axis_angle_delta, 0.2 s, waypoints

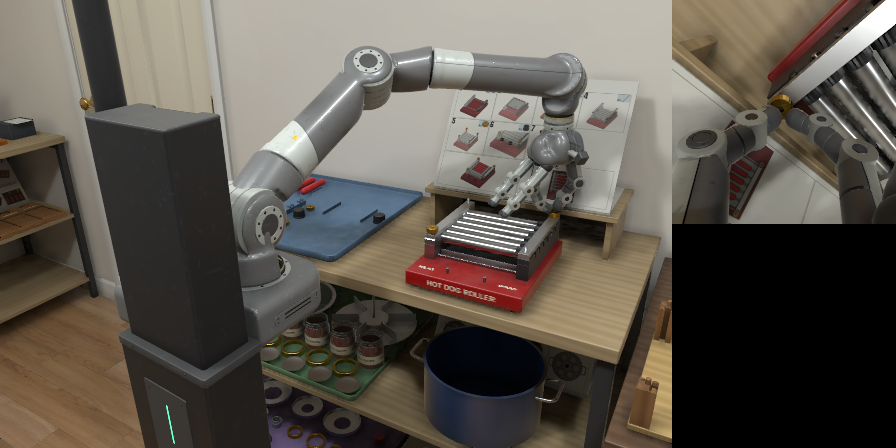R 657 -346 132, 8 0 -100, -73 68 -6, 3, tips 0 -15 176, 30 125 157, 0 12 177, -30 125 157. Base. Camera -592 -725 620, 72 58 -39, 61 -79 -5

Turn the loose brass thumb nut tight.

position: 0.0 -0.4 -1.7; rotation: 0.11 0.29 -0.95 4.3; gripper: 0.8; thumb: 0.0 -1.0 0.4; index: 0.0 -0.1 0.1; middle: 0.0 -0.4 0.0; ring: 0.0 0.0 0.0
base: 0.0 0.0 0.0
